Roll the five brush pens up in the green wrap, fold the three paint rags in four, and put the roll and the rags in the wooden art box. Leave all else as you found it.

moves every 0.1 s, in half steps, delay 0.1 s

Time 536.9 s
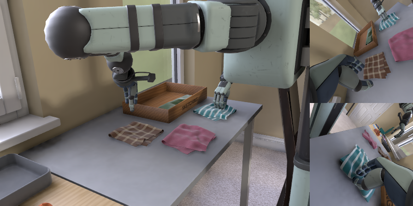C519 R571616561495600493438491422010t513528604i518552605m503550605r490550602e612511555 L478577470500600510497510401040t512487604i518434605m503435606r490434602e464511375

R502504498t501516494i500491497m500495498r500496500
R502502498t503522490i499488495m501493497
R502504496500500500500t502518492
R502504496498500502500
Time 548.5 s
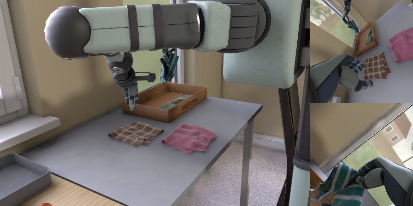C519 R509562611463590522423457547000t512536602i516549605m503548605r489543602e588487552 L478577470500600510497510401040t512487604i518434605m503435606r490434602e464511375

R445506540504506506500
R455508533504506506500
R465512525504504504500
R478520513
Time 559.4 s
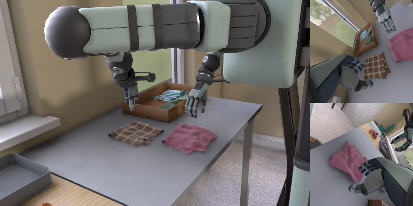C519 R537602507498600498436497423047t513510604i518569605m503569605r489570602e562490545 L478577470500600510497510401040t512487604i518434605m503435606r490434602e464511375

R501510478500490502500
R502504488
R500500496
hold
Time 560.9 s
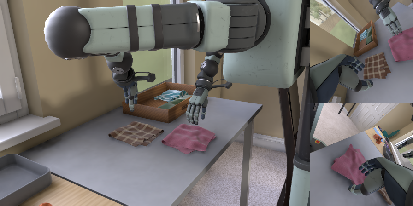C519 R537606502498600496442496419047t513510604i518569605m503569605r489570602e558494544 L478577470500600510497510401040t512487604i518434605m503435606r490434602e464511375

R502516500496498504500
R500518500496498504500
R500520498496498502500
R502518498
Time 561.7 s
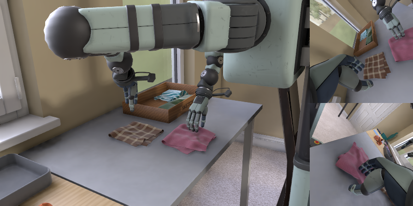C519 R537614501495600492444491418047t513510604i518569605m503569605r489570602e558503546 L478577470500600510497510401040t512487604i518434605m503435606r490434602e464511375

R502510500
hold
hold
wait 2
R502502500
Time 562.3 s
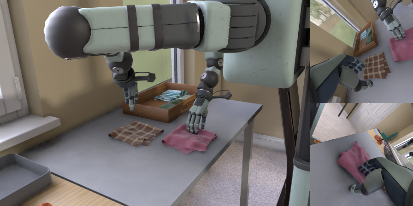C519 R537616501495600492444491418047t513509604i518569605m503569605r489570602e557506546 L478577470500600510497510401040t512487604i518434605m503435606r490434602e464511375

R502504500
R502504498
R502504498
hold
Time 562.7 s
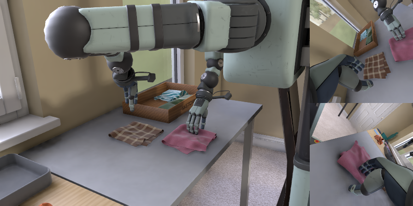C519 R537616501495600492444491418048t513509604i518569605m503569605r489570602e557506546 L478577470500600510497510401040t512487604i518434605m503435606r490434602e464511375

R502504500
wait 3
Rt500503500i500499500m500499500r500497500
R500504498t500507500i500496500m500498500r500494500
Rt501513499i500493499m500496499
R500504496t501520498i500490499m500495499
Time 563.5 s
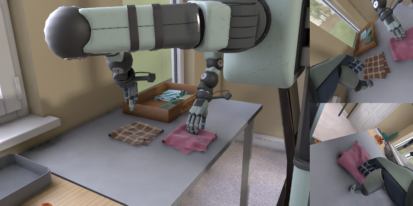C519 R537616501495600493444492418047t513509604i518568605m503568605r489567602e557506545 L478577470500600510497510401040t512487604i518434605m503435606r490434602e464511375

Rt501518497i500491499m500494499r500496500
R500502496t500496501i500502501m500499501r500501500
R500500496t499493502i500502501m500501501r501500500
R500502496498500500500t499490502i500504501m500500501r500501500
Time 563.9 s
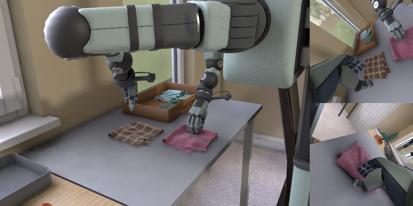C519 R536617501495600492444491418023t513525603i518560605m503563605r489563602e557507545 L478577470501600510497510401040t512487604i518434605m503435606r490434602e464511375

Ri500501500m500498500r500498500
hold
R502506500500500502500t500498501i500497500m500497500r500497500
R500506498t500502500i500497500m500499500r500495500
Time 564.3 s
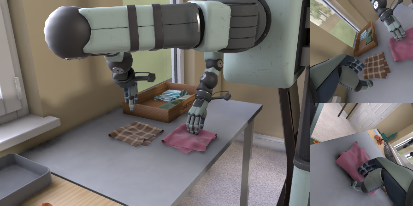C519 R536617500495600492444490418030t513520604i518563605m503562605r489562602e557507545 L478577470500600510497510401040t512487604i518434605m503435606r490434602e464511375

Rt500508499i500494499m500498499r500495500
R500504498498500500500t501516496i499491498m500496499r500496500
Rt501517496i499492498m500495499r500497500
R500500496498500502500t502519493i500490497m500493498r500497500
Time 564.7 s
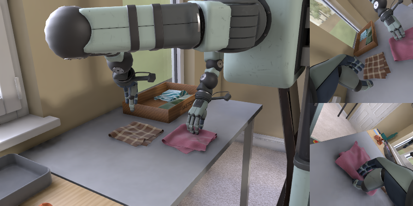C519 R536617500495599491444490418016t513529602i517555604m503559605r489557602e556507545 L478577470500600510497510401040t512487604i518434605m503435606r490434602e464511375

R502500498498500502500t501513495i500491497r500497500
R502502496t500508497i500493498m500495499r500497500
R500502496498500502500r500497500
R500502498t500506498i500494499r500497500
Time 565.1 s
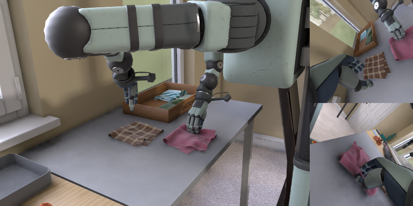C519 R535617499494599490444488418002t514538600i517551603m503553603r489553602e557508546 L478577470500600510497510401040t512487604i518434605m503435606r490434602e464511375

R500504498t500508497i500492498m500497500
Rr500498500
R500504498498500502500t501511496i500491498m500496500r500498500
R500504498m501496499r500498500
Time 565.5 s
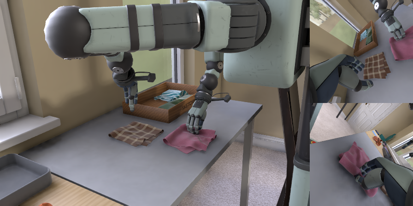C519 R535617499493599489444487418002t514537601i518550604m503552604r489551603e557509546 L478577470500600510497510401040t512487604i518434605m503435606r490434602e464511375

R500504498t501512495i499490497m501495499r500498500
R500504498500500500500t500513494r500498500
R500504498498500502500i499489496m500495498
R500504498t501514494m500495498r500498499
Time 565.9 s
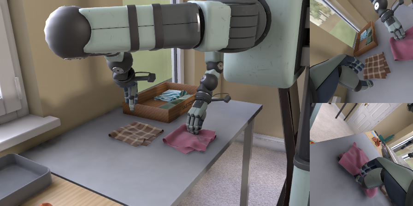C519 R535617498492599487444485418001t514537601i517550604m504551604r489549603e557509546 L478577470500600510497510401040t512487604i518434605m503435606r490434602e464511375

hold
R500504498498500500500
Rm500495498r500499500
Ri500488496
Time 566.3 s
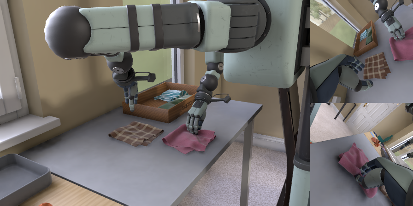C519 R534617498491599485444483419001t514537601i517550605m504551604r489547602e558510546 L478577470500600510497510401040t512487604i518434605m503435606r490434602e464511375

R502502498
R502504498m500494498
hold
Rt501515493r500499500
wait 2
R500494498
R500490496
R498482496i500487495
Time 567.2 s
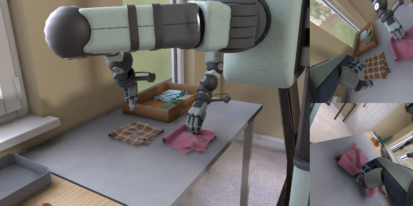C519 R534616498491599485444483419000t514537601i517550605m503550604r489546602e558509546 L478577470500600510497510401040t512487604i518434605m503435606r490434602e464511375

R498474496502500502500
R498468494
R496466494r500499500
R496464494
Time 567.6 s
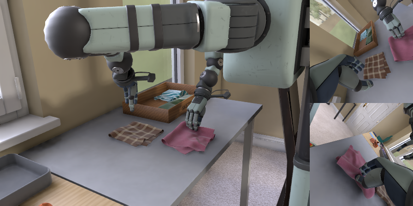C519 R534611497490599486444483419000t514538601i517550605m503549604r489546602e558505546 L478577470500600510497510401040t512487604i518434605m503435606r490434602e464511375

R496464494502502498500m500495498
R496464494
R496466494
R498470494
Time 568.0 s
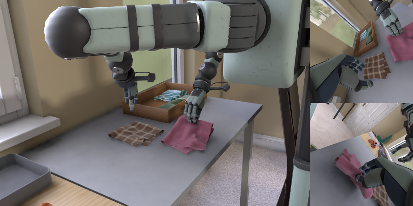C519 R533604496491599487444485419000t514537602i517550605m503549604r489545602e558496545 L478577470500600510497510401040t512487604i518434605m503435606r490434602e464511375

R498474496
R498480498
R500486496
hold
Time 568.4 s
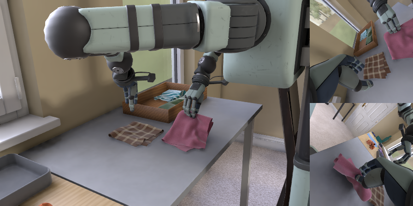C519 R532598495491599488444485419000t514537602i517550605m503549604r489545602e559491543 L478577470500600510497510401040t512487604i518434605m503435606r490434602e464511375

hold
R500498500
hold
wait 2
R500492496502502500500
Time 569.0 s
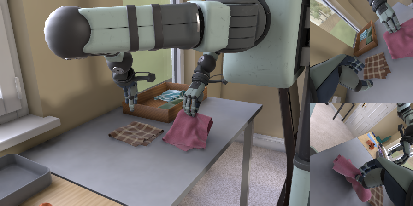C519 R532597495491599487444485419000t514537602i517550605m503549604r489545602e559490543 L478577470500600510497510401040t512487604i518434605m503435606r490434602e464511375

R496482492
R494474488
R492468486500502502500
R492462484498504502500
